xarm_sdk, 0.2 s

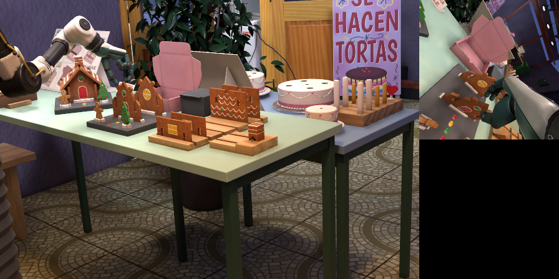R 478 -397 160, -10 -30 -95, 88 -47 6, 31, tips 15 24 124, 23 70 126, 6 70 125, -9 40 66, -21 39 59. Base. Camera -1383 -1304 536, 91 30 -29, 29 -95 -7
arm.set_servo_cartesian([477.6, -396.6, 159.5, 176.6, 18.4, 60.8])
arm.set_gripper_position(272)
arm.move_thumb(15.0, 24.0, 124.3)
arm.move_index(23.5, 69.9, 125.6)
arm.move_middle(6.0, 69.7, 125.0)
arm.move_ring(-9.5, 40.0, 66.1)
arm.move_little(-21.1, 39.0, 59.2)
base.move(0.0, 0.0, 0.0)

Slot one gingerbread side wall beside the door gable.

arm.set_servo_cartesian([479.3, -390.1, 192.3, 176.7, 18.4, 60.8])
arm.set_gripper_position(282)
arm.move_thumb(15.2, 23.6, 124.3)
arm.move_index(23.5, 70.3, 125.6)
arm.move_middle(5.9, 70.0, 124.9)
arm.move_ring(-9.5, 40.0, 66.2)
arm.move_little(-20.8, 39.0, 59.3)
